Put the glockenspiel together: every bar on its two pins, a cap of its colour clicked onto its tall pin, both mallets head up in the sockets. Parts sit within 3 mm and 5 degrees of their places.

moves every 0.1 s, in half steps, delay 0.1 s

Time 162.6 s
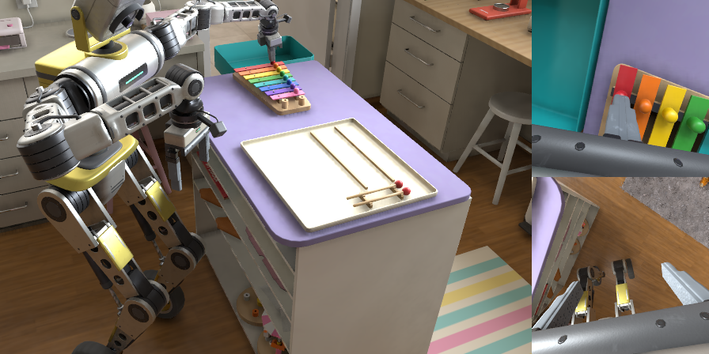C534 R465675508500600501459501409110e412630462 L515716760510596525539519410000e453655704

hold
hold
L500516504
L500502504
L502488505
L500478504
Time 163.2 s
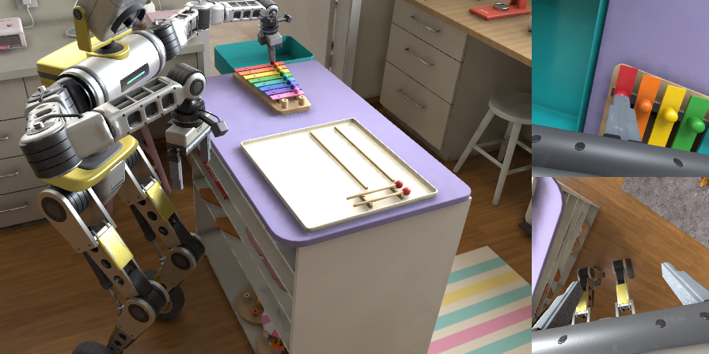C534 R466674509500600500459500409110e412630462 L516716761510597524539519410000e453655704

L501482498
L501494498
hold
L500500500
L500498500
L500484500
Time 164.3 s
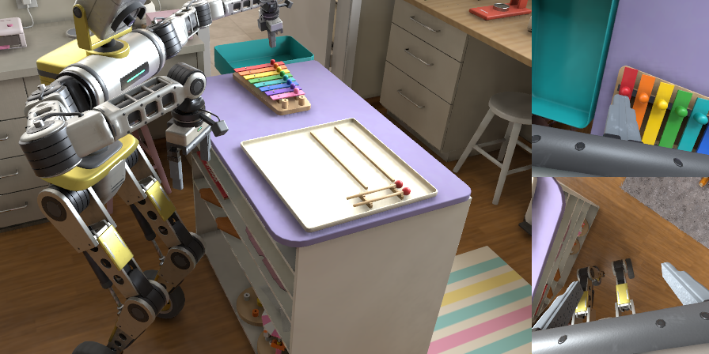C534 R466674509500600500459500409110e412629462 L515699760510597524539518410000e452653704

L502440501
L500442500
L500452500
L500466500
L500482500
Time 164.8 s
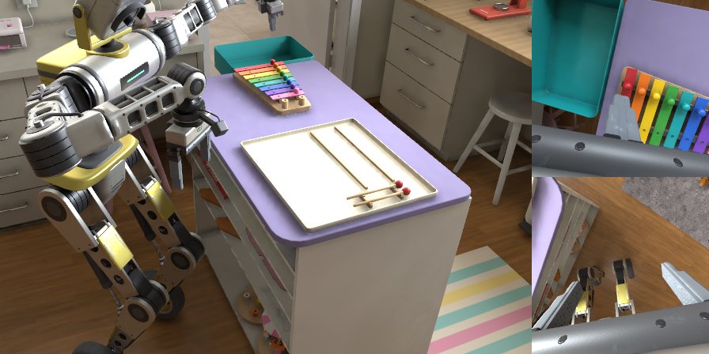C534 R466674509500600500459500409110e412629462 L516685760510597524539518410000e456650703

hold
hold
hold
B496500500
B485500500
B470500500
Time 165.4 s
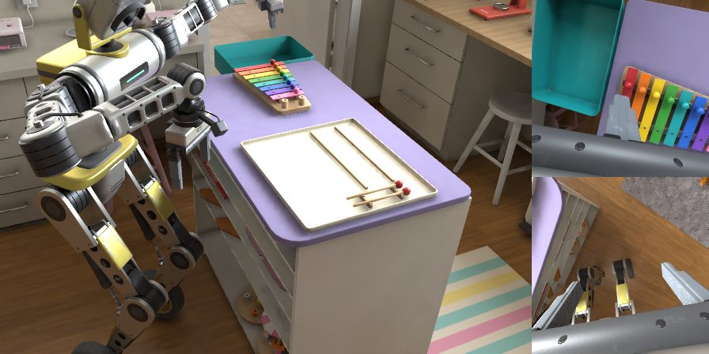C534 R464675510500600500459500409110e410629463 L514685761510597524539519410000e454650704

B456500500
B447500500
B444500500
B446500500
B452500501
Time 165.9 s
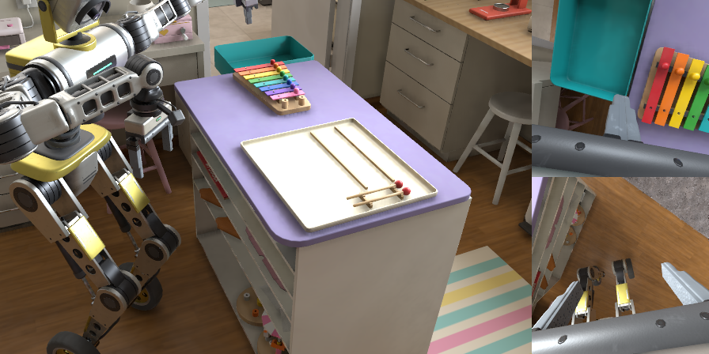C534 R438674522500600500459500409110e384629474 L487684773510597524539519410000e428650716

B463500501
B477500500
B492500498
B500500491
B502500477
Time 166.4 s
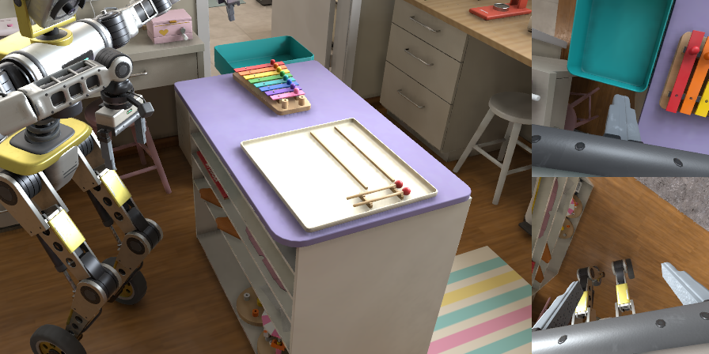C534 R427674526500600500459500409110e374629479 L478684777510597524539518410000e417650720

L501500498 B501500462
R498500499 L502500496 B500500449
L504500497 B499500439
R498500499 B499500433
B500500431
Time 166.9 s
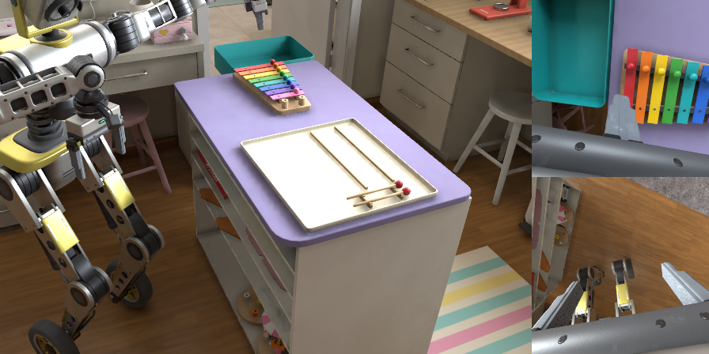C534 R410674514500600500441500419110e348629479 L512685749515597522520518404000e441650706

B500500431
L501500498 B500500435
B500500443
L499500502 B500500454
B500500467
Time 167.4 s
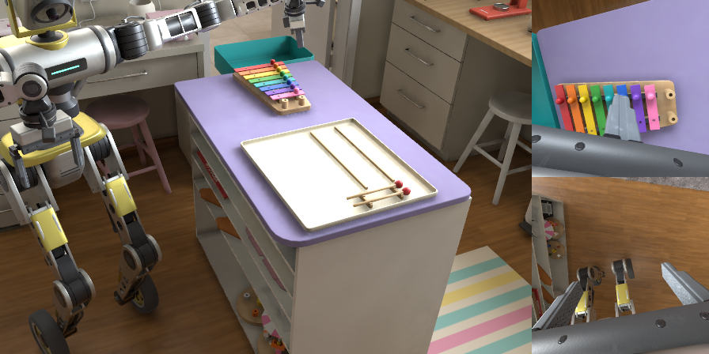C534 R388674505500600500424500435110e319629486 L542684710519597518497519402000e463650685

L498500504 B500500481
R502500501 B502500494
L498500504 B508500501
B517500502
B528500500
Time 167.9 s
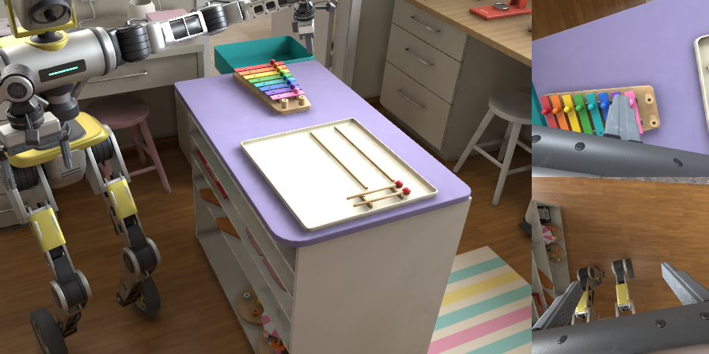C534 R386674503500600500422500437110e317629486 L546684704520597517494518402000e466650681

B537500499
B545500500
B552500500
B558500500
B562500500
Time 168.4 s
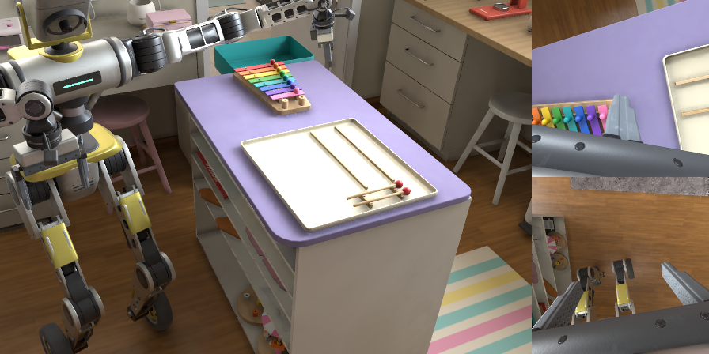C534 R404674482500600500422500438110e334629464 L563684682520597517494518402000e484650659

B565500500
B566500500
B566500500
B565500500
B563500500
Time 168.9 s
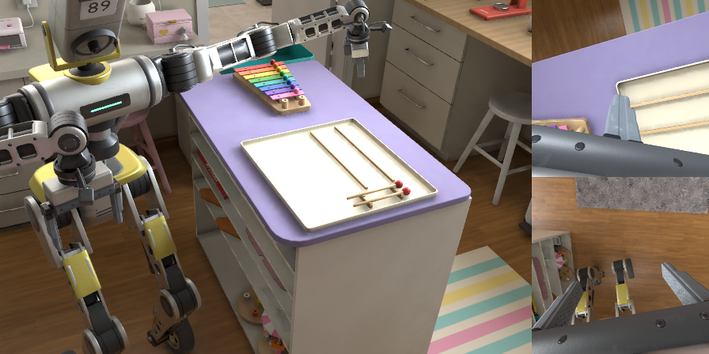C534 R427674453500600500422500438110e357629435 L586684653520597517494519402000e507650630

B558500501
B553500501
B546500500
B538500500
B529500500
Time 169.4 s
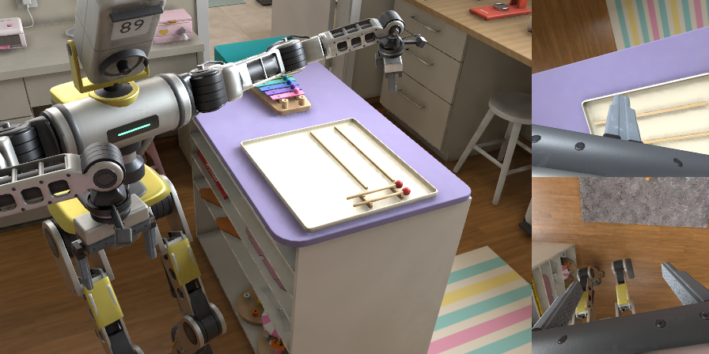C534 R444675431500600500422500437110e375629413 L604684631520597517494519402000e524650608

B520500500
B510500500
hold
hold
hold
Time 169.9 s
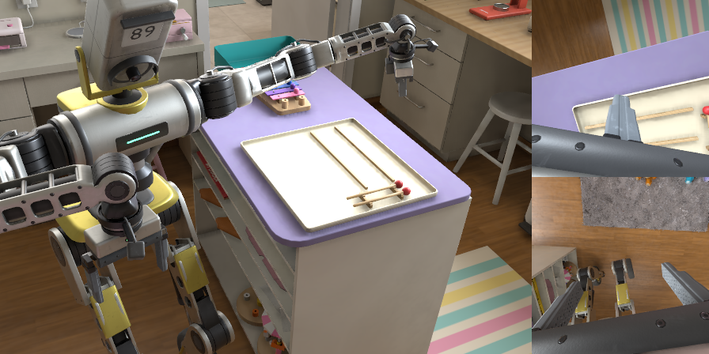C534 R448674427500600500422500437110e378629409 L607684628520597517494519402000e528650604

hold
hold
hold
L497504492499510497522
L496508480497522496500
L491512472495532496500
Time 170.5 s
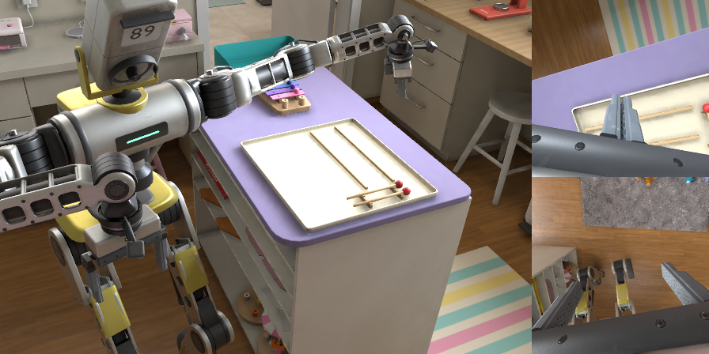C534 R448674427500600500422500437110e378629409 L606685625522596514486518403022e525651606

L491516463496542494500
L487520456494550493500
L485522451491554491500e466530521
L484522448490556493500
L484522446489558495500
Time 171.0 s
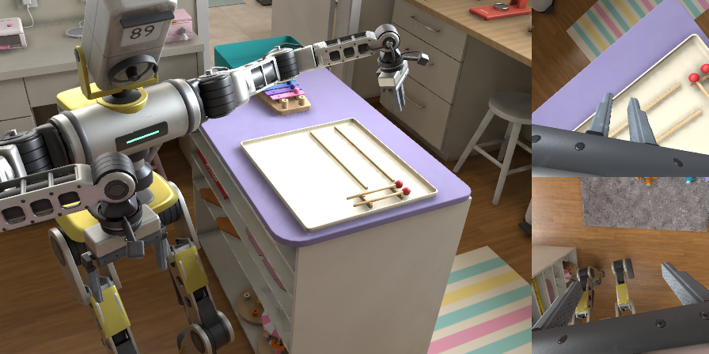C534 R448674427500600500422500437110e378629409 L603691613532595495444515419022e516657613

L481522447489558495500
L480520449489556495500
L480520449490556498500e496518498
L481522447489558499500
L478522448488558501500
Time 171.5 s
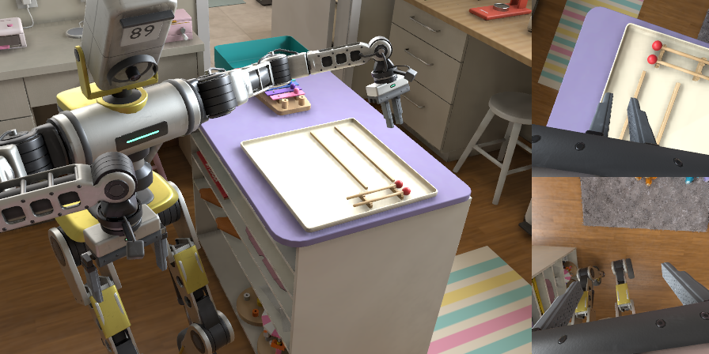C534 R448674427500600500422500437110e378629409 L597697598525592470409511459022e513662613

L476520449488558501500
L477520450488558501500e519504487
L477522451488558503500e526504483
L474522452489556504500
L474520452491556505500
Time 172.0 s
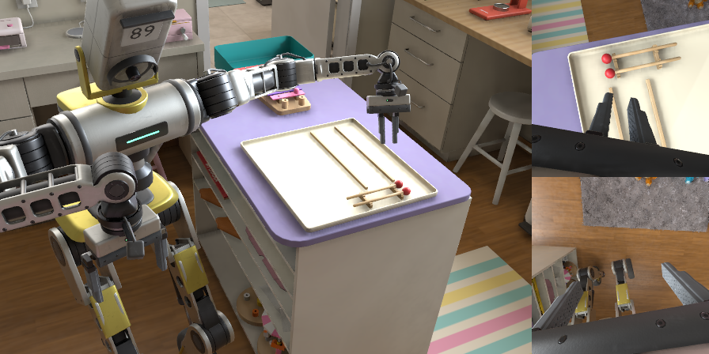C534 R448675427500600500422500437110e378629409 L591702586503588453401507507022e517662611

L474520452490558506500
L475520455492558507500
L474520457494558508500
L473520459493558510500
L475520459493556510500e547458456
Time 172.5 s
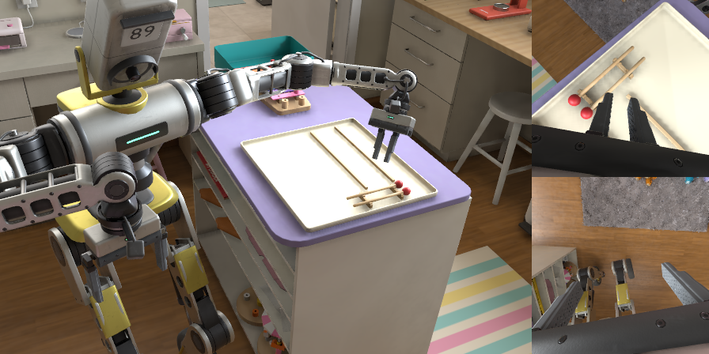C534 R448674427500600500422500437110e378629409 L583709572467583455422503563022e530655602

L477522460496556509500e549458448
L476530462498554510500e548472441
Re501502498 L478534467498550510500e541492442
L485536480497532505500
L490540489498518504500
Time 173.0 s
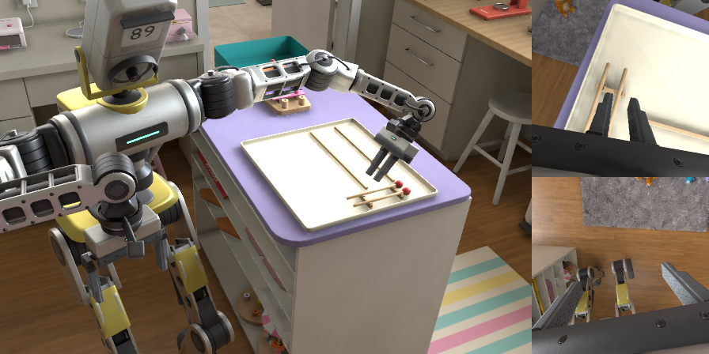C534 R448674427500600500422500437110e378629409 L578715563445578472455500589022e540649589

L497524496
hold
hold
hold
hold
hold
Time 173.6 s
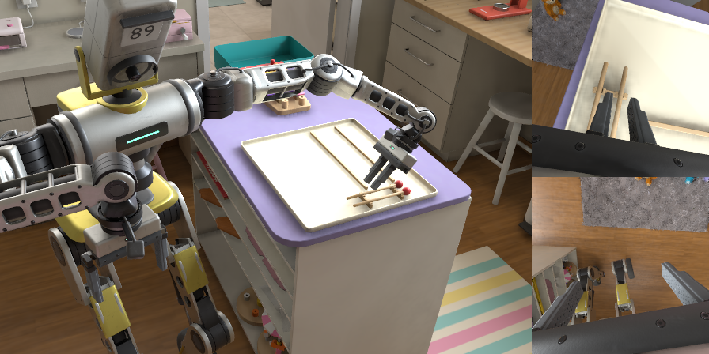C534 R448674427500600500422500437110e378630409 L577720562443578474459500591022e542650585

L501498498
hold
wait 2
L501518503
L499534506502502501500
L499538506
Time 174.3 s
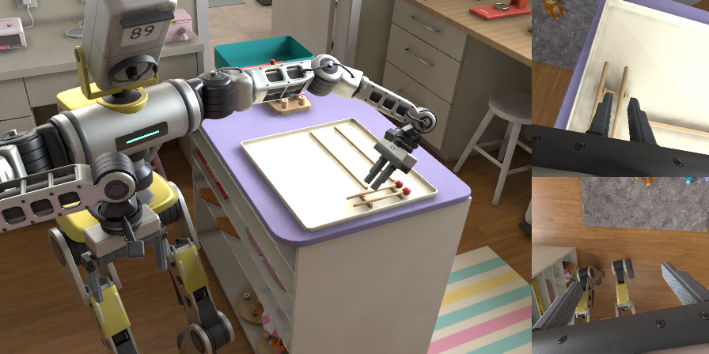C534 R448674427500600500422500437110e378630409 L577722562442578474459500591022e543651583

L499534502
L500520500
hold
hold
L500500500
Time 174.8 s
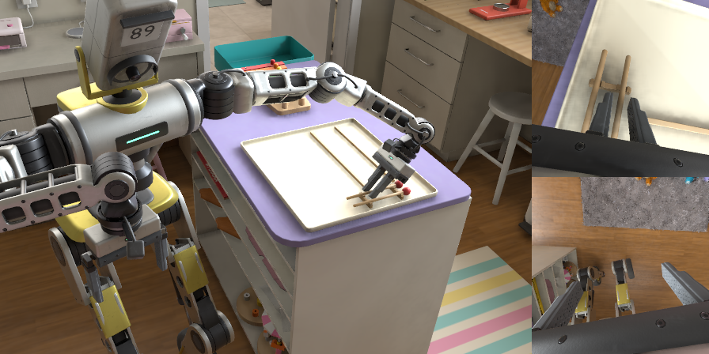C534 R448674427500600500422500437110e378630409 L577728563442578475460499592022e544653580

L500500500500500500478
hold
hold
hold
L500498500
L500482500
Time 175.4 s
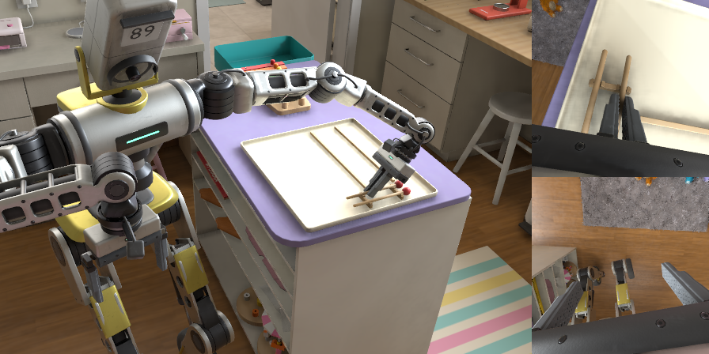C534 R448674427500600500422500437110e378630409 L577728563442578475460499592007e544653581

L500462500
L500442504501498498500
L497430512502494496500
L491432533505486489500
L485440559510478478500
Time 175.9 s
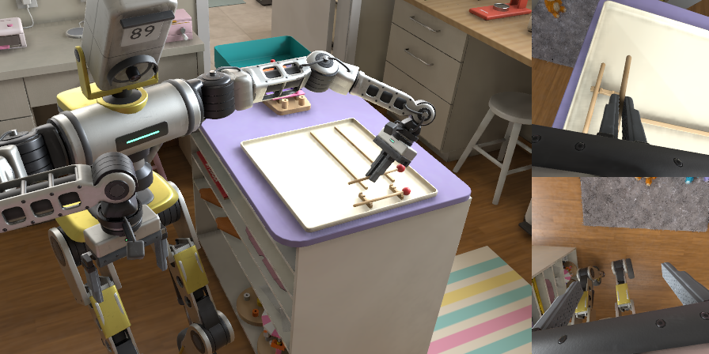C534 R448674427500600500422500437110e378630409 L576712566447581474455499589007e537649594

L481460582517468473500
L477480595521462470500
L476490602525462470500
L477490606529462472500
L477488606530460474500
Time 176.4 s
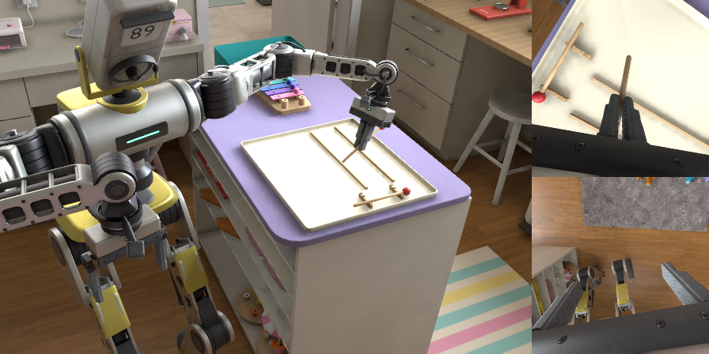C534 R448674427500600500422500437110e378630409 L571705593481596481427500569007e510654616

L474488607531460477500e418498534
L473488609533462478500e424498526
L473488609535462481500e429492520
L471486608536462484500e440484514
L469486607537460487500e447480510
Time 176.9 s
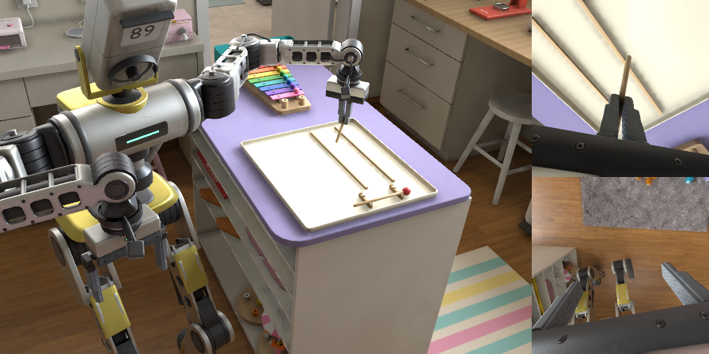C534 R448674427500600500422500437110e378629409 L563702623504599510407500537007e489652623

L469484609538460489500e457478506
L468482611539462492500e471480504
L466482610540462495500e481480502
L461484610540460499500e491478500
L461482610541460502500e503480499
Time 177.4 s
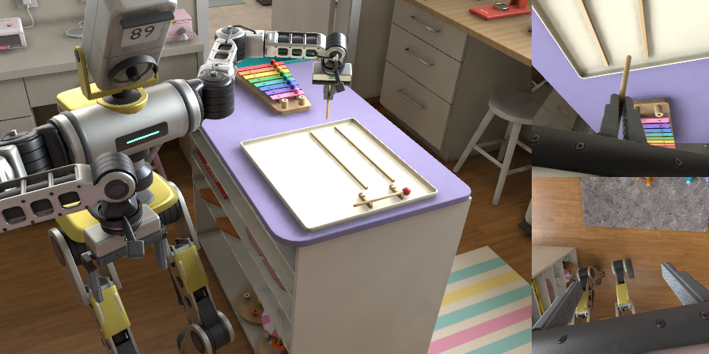C534 R448674427500600500422500437110e378630409 L554697654499588547400500499007e482646625

L462480608542462504500e514484498
L461482606540462508500e530488497
L459486602537462511500e540494495
L461502592527472508500e533504496
L468520578517482506500e524516496
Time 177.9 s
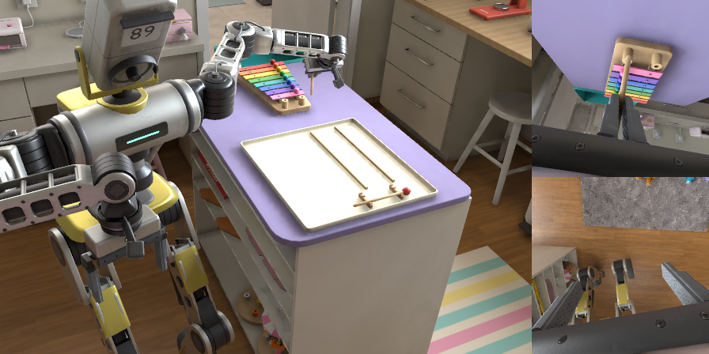C534 R448674427500600500422500437110e378630409 L543693682474566570406500465007e489644623

L479528554510490502500
L488528530504498502500
L495516511
L499506502
hold
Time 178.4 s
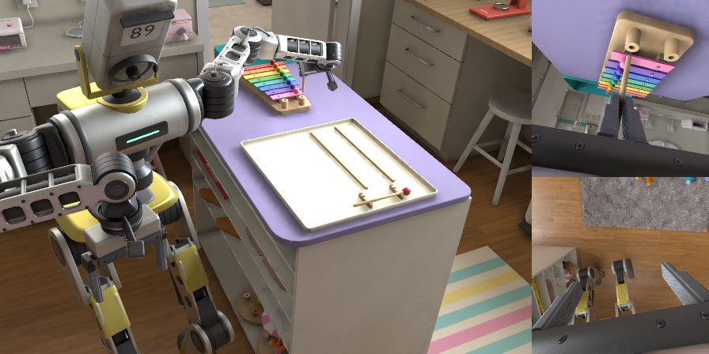C534 R448674427500600500422500437110e378629409 L539698691470563572408500461007e492647623

hold
hold
hold
L498508499
L497516501498500499500
L497516501
